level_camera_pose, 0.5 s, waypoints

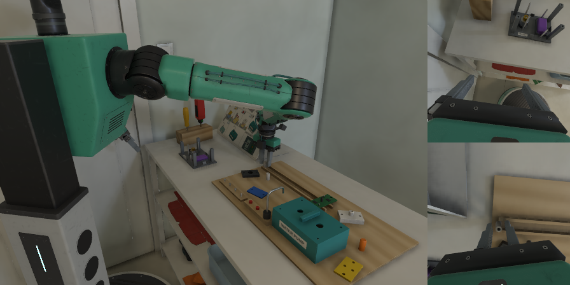R 207 576 1100, -1 100 -1, 68 0 -73, 28. L -379 514 1191, 46 85 24, 46 0 -89, 110. Base. Camera 610, -1 40 92, 100 3 0
R552644525499600499568500427028 L405628548546585524546500411110 B500500500

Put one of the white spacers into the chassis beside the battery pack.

R552644525499600499568500427000
